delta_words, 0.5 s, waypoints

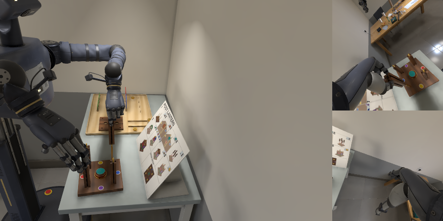R -211 400 417, 0 100 0, 96 0 -27, 96, tips 15 -12 123, 21 106 124, 4 106 125, -13 107 122, -28 104 102. L -180 540 794, 1 100 -1, -23 1 97, 9, tips 15 -30 124, 16 -63 126, 7 -45 63, -10 -43 56, -22 -42 51. Base. Camera 817, 6 50 86, 99 -11 0

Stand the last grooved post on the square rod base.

R right 0t500500500 L right 1 down 80 away 1 tipaway 0 close 9t502486496i502514496m500501501r500501500l500500500 B500500500
